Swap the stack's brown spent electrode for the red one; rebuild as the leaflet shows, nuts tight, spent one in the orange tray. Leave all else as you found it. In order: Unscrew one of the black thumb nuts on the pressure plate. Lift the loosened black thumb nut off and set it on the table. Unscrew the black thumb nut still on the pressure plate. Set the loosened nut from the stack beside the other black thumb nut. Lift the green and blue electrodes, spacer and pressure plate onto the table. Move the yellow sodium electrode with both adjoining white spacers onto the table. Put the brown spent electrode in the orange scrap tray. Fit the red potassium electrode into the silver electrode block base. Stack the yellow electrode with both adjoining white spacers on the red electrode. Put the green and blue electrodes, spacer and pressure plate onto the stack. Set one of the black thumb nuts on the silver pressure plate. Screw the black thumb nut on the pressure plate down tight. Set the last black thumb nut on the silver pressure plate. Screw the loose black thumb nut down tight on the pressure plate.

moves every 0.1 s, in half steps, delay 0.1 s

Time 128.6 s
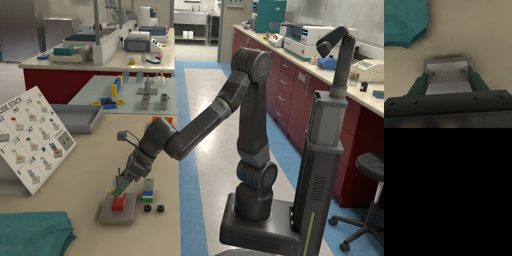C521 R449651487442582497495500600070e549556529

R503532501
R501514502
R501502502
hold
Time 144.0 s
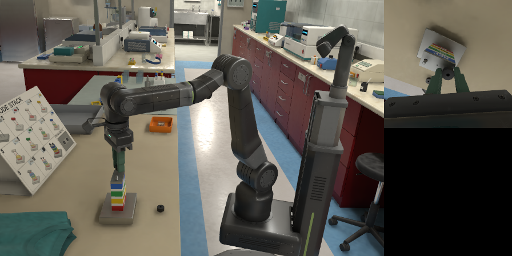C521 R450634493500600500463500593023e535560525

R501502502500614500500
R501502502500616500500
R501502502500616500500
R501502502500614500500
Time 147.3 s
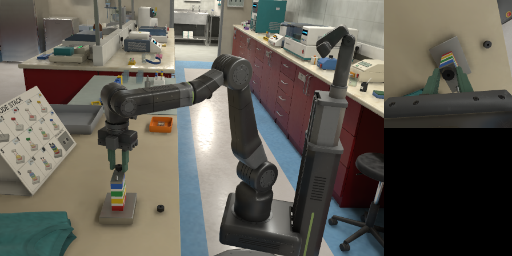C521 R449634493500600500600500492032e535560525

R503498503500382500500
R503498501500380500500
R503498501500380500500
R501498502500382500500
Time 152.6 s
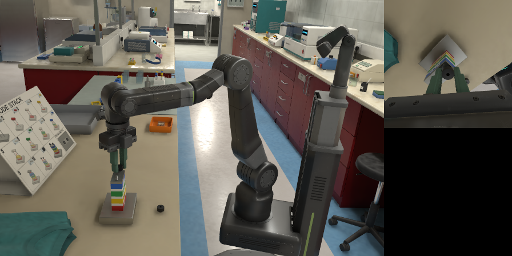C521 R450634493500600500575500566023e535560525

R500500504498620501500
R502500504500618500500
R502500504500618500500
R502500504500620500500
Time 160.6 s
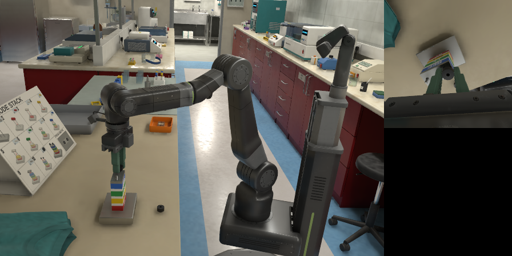C521 R450634493500600500551500586023e535560525

R501498502500620500500
R501498502500620500500
R501498502500620500500
R501498502500618500500
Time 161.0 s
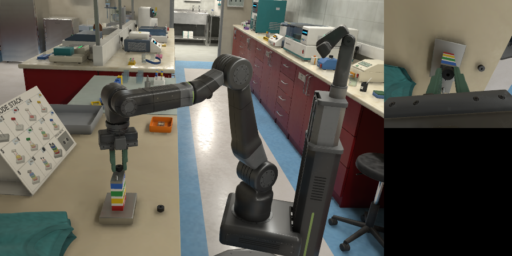C521 R450635493500600500599500513023e535560525

R501498502500618500500
R501498502500618500500
R501498502500584500500
R501498502500536500500
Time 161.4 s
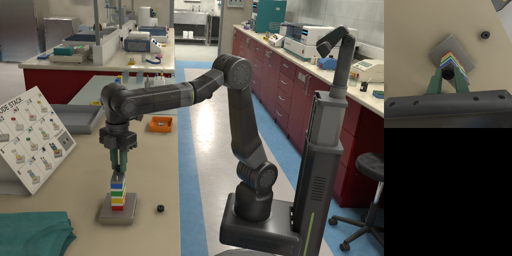C521 R450635493500600500575500433023e535560525

hold
hold
R501498502500498500510
hold
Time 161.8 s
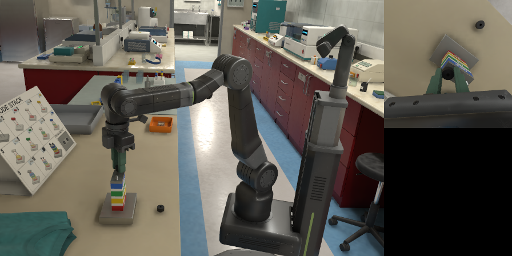C521 R450635493500600500569500428023e535560525

hold
hold
hold
hold
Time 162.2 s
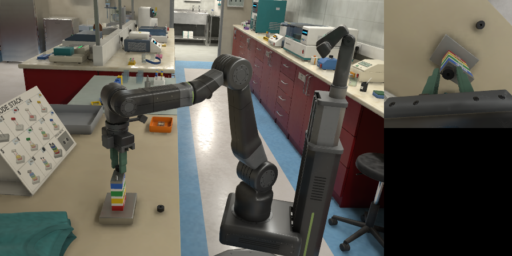C521 R449634493500600500569500428033e535560525

hold
R503498503500466500500
R503498503500416500500
R501498502500388500500
R501498502500382500500
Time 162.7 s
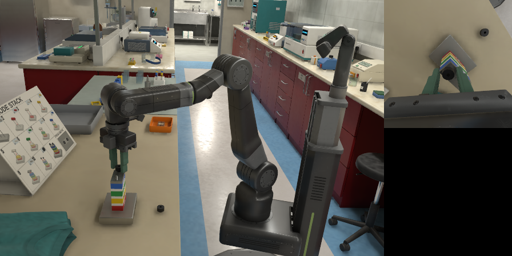C521 R450634493500600500592500461033e535560525

R501498502500380500500
R503498501500380500500
R503498501500382500500
R503498501500382500500
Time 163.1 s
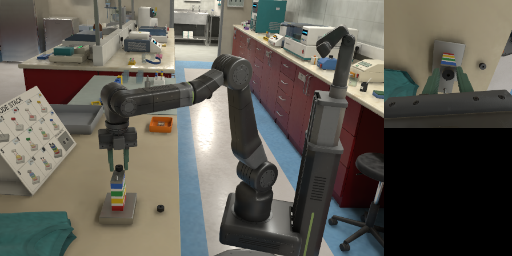C521 R449634493500600500588500548033e535560525

R501498502500380500500
R501500502500380500500
R503500501500382500500
R503498501500382500500
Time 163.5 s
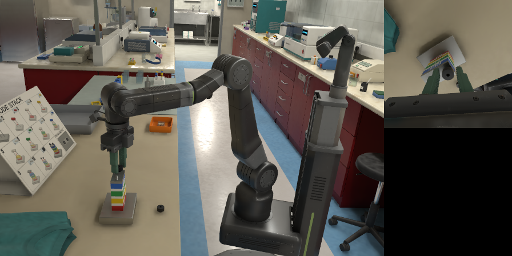C521 R449635493500600500517500599033e535560525

R503498501500380500500
R502498504500380500500
R502498504500382500500
R501498502500382500500
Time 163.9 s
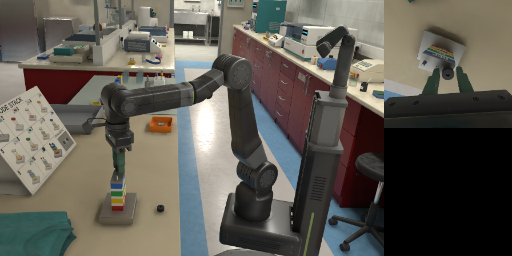C521 R449634493500600500433500574033e535560526

R503498501500380500500
R503498501500380500500
R501498502501382502500
R501500502501382502500
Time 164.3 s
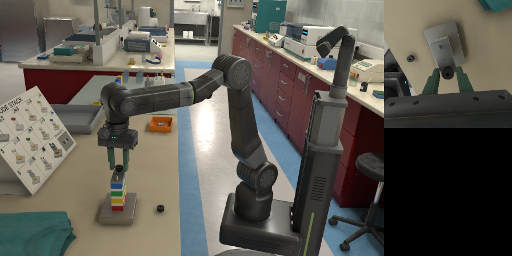C521 R450634493500600500400500494033e535560525

R503498501500380500500
R503498501500380500500
R501498502500382500500
R501498502500382500500
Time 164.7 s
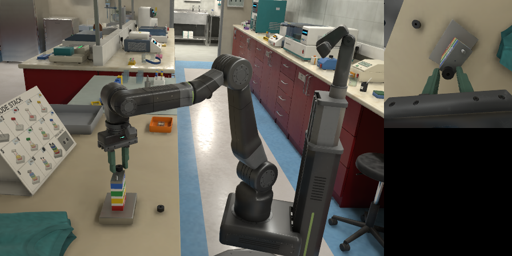C521 R449634493500600500442500418033e535560525

R503498501500380500500
R503498501500382500500
R501498502498416501500
R501500502498464501500
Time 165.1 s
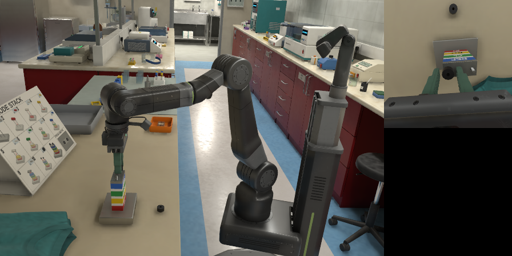C521 R450634493500600500525500403033e535560525

hold
hold
R503498501500502500486
hold
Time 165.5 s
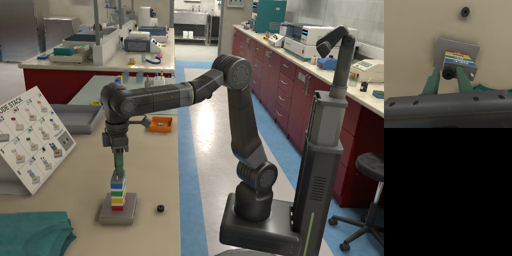C521 R449635493500600500532500405033e535560525

hold
hold
hold
hold
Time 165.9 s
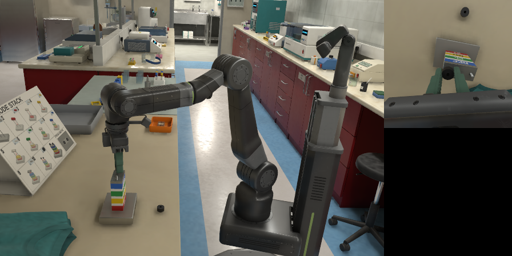C521 R450634493500600500532500405023e535560525

R502498504500500500495
R502498504500536500500
R502498504500584500500
R501498502500612500500
R501498502500618500500
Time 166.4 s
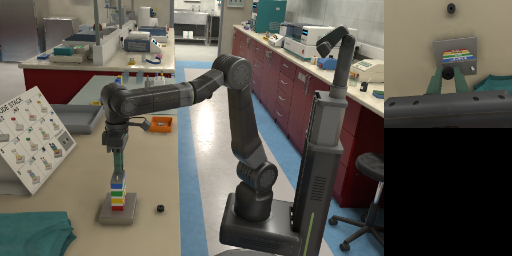C521 R450635493500600500480500402023e535560525

R501498502500618500500
R501498502500618500500
R501498502500620500500
R501498502500620500500
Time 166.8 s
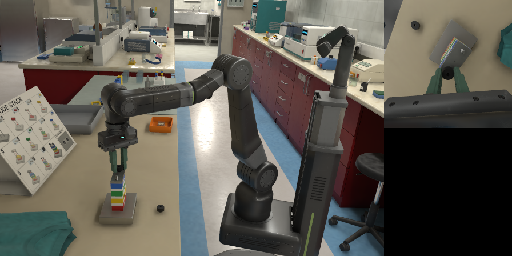C521 R450635493500600500411500454023e535560525

R501498502500620500500
R501498502500618500500
R501498502500618500500
R501498502500620500500
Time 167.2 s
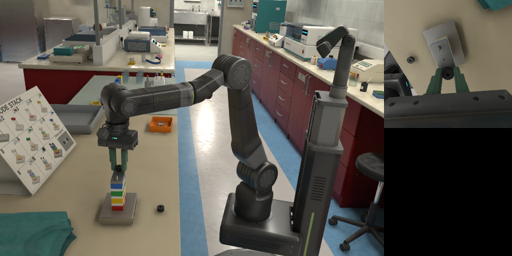C521 R450635493500600500409500541023e535560525

R501498502500620500500
R501498502500620500500
R501498502500618500500
R501498502500618500500
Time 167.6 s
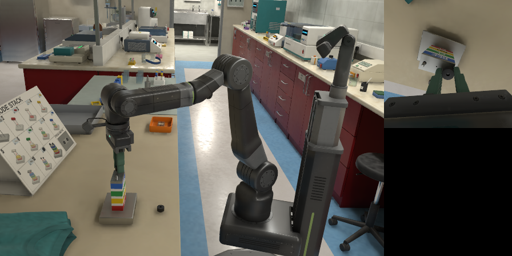C521 R450635493500600500475500597023e535560525

R501498502500620500500
R501498502500620500500
R501498502500618500500
R501498502500618500500
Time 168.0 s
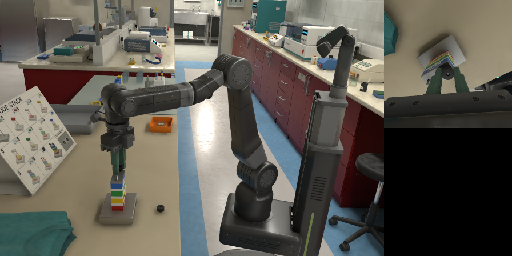C521 R450635493500600500560500580023e535560525

R501498502500620500500
R502498504500620500500
R502498504500620500500
R502498504500620500500
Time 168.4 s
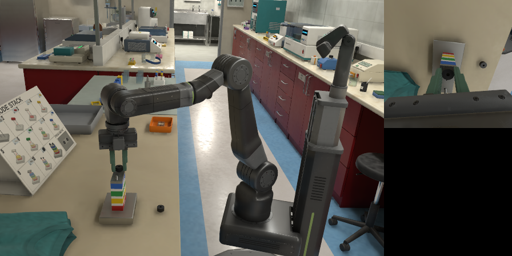C521 R450635493500600500600500502023e535560525

R502498504500618500500
R502498504500616500500
R502498504500584500500
R502498504500536500500
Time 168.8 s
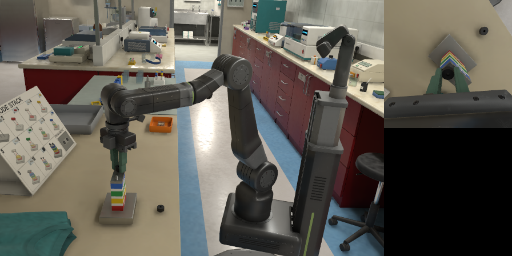C521 R450635493500600500572500430023e535560525

hold
hold
R502498504500500500510
hold
hold
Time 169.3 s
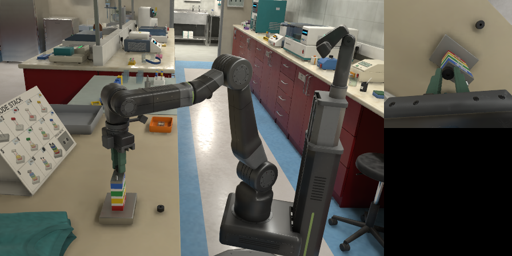C521 R450635493500600500569500428029e535560526

hold
R502500499500484500500
R502500499500440500500
R501498502500402500500
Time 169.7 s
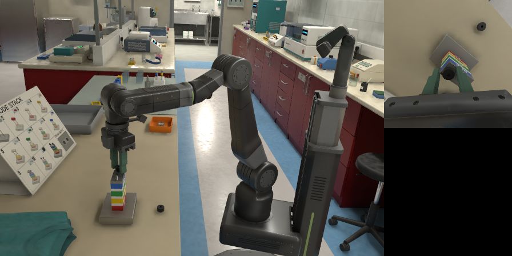C521 R449635493500600500582500443033e535560525

R502498504500386500500
R503498501501382502500
R503498501500382500500
R503498501500382500500
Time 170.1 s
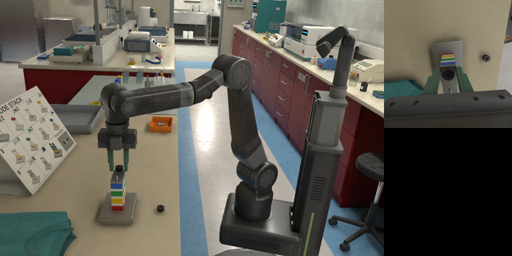C521 R450635493500600500597500526033e535560525

R501500502500382500500
R503498501500382500500
R503498501500382500500
R501498502500384500500
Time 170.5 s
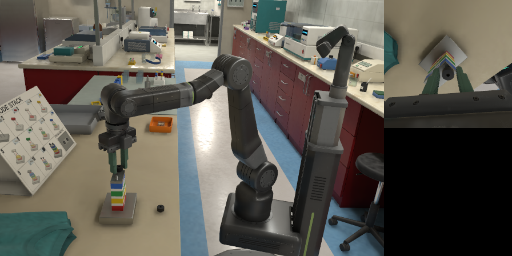C521 R450635493500600500540500592033e535560525

R501498502500384500500
R501498502500382500500
R503498503500382500500
R503500503500382500500
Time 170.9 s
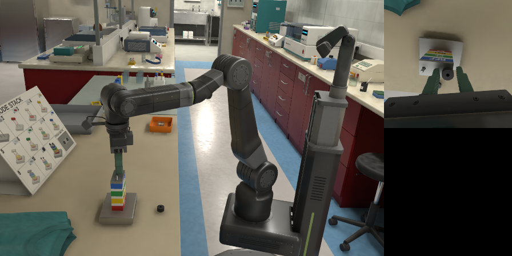C521 R449635493500600500455500589033e535560525

R503498501500382500500
R501498502500384500500
R501498502500384500500
R501500502500382500500
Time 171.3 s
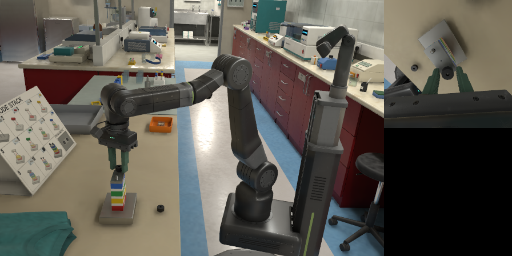C521 R449635493500600500402500522033e535560525

R503498501501382502500
R503498501501382502500
R503498501500382500500
R501500502500382500500
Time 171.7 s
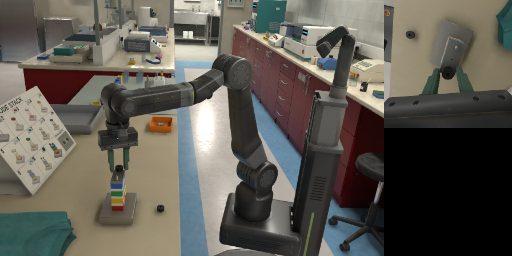C521 R450635493500600500422500438033e535560525

R501498502500384500500
R503498501500384500500
R503498501500382500500
R501498502500396500500
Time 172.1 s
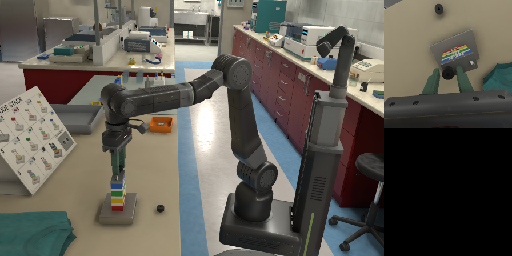C521 R449635493500600500499500400033e535560525

R501498502500442500500
R503498501498482501500
R503498503
hold
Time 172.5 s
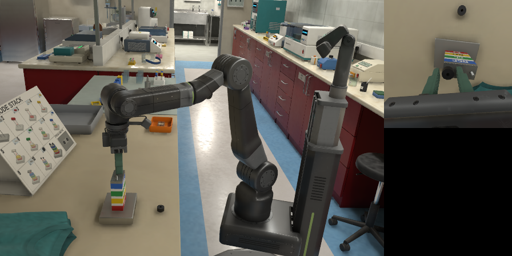C521 R450635493500600500525500403033e535560526

R501500502500500500480
hold
hold
hold
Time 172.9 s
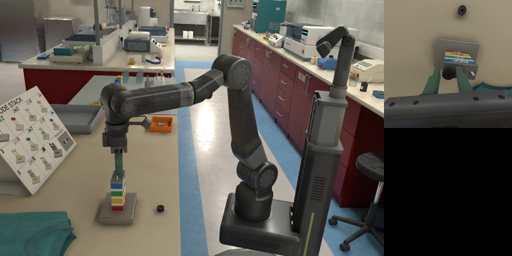C521 R449635493500600500525500403023e535560525

hold
hold
R502498504500514500500
R502498504500552500500
R502498504500588500500
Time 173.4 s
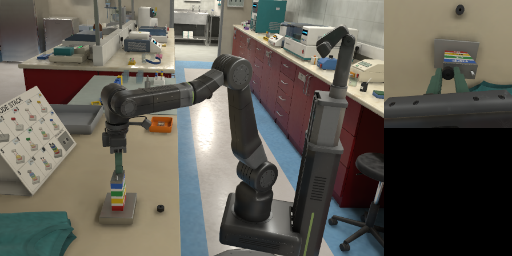C521 R449635493500600500508500400022e535560525

R502498504500604500500
R503498501500606500500
R503498501500604500500
R501498502500604500500
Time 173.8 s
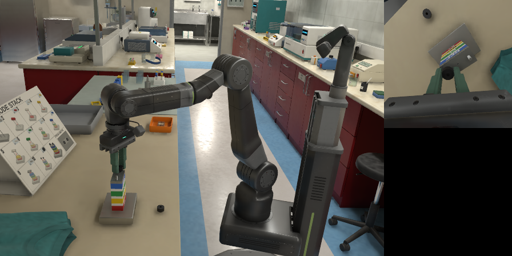C521 R449635493500600500436500423022e535560525

R501498502500604500500
R501498502500604500500
R501498502500604500500
R501498502500604500500
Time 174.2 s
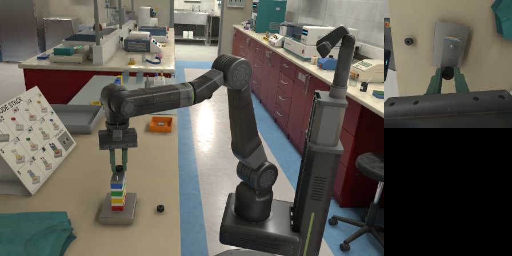C521 R450635493500600500400500491022e535560525

R501498502500604500500
R501498502500604500500
R501498502500604500500
R501498502500604500500
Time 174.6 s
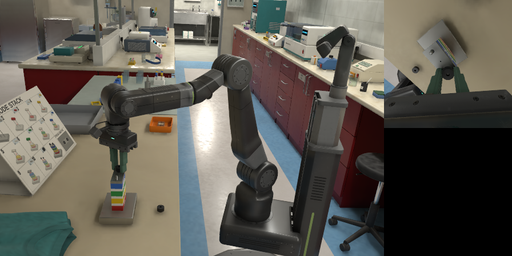C521 R450635493500600500423500564022e535560525

R501498502500604500500
R501498502500604500500
R501498502500604500500
R499498503498604501500
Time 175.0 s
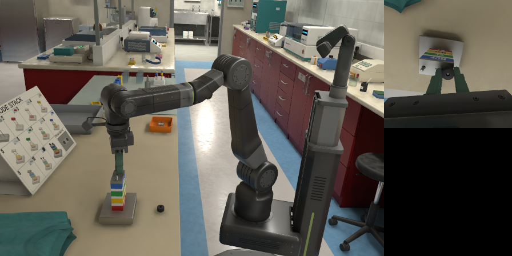C521 R450635493500600500491500600022e535560525

R499498503500604500500
R499498503500604500500
R499498503501604502500
R499498503501598502500
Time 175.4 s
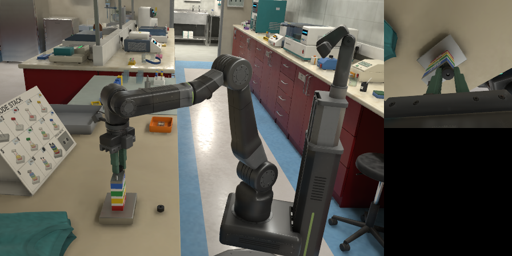C521 R450635493501600500564500577022e535560525

R499498503501580502500
R500498504501564502500
R500498504501556502500
R500498504500554500500
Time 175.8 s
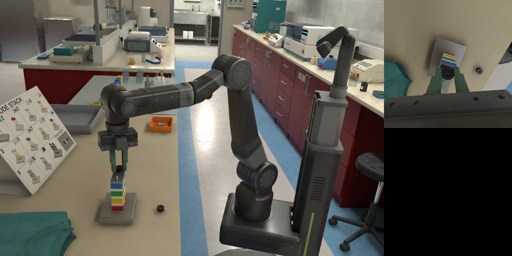C521 R450635493500600500594500534022e535560525

R502498504500556500500
R502498504501552502500
R502498504501536502500
R503498501500492500500
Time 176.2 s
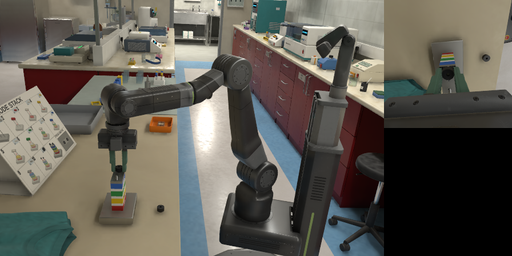C521 R450635493500600500600500500022e535560525

hold
hold
hold
hold
R501498502500518500500
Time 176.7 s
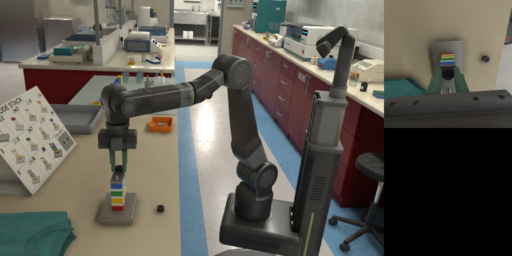C521 R450635493500600500600500508022e535560525

R501498502499536498500
R501498502499542498500
R503498501500544500500
R503498501500544500500
